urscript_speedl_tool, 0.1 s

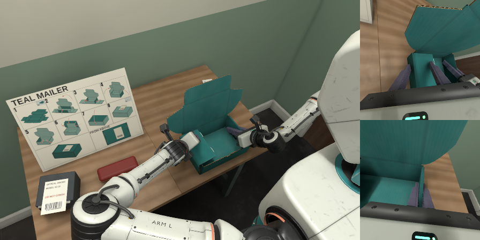R 265 864 648, -37 63 68, 88 0 47, 9. L 73 809 529, 27 73 62, 72 -59 38, 65. Base. Camera 890, 3 78 63, 100 -4 0

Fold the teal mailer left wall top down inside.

speedl(in_tool([-0.033, 0.001, 0.036, -0.05, 0.07, 0.01]), a=5) # right
rq_move(239) # right
speedl(in_tool([0.005, -0.001, -0.003, -0.12, -0.01, -0.06]), a=5) # left
rq_move(126) # left
set_base([0.000, 0.000, 0.00])
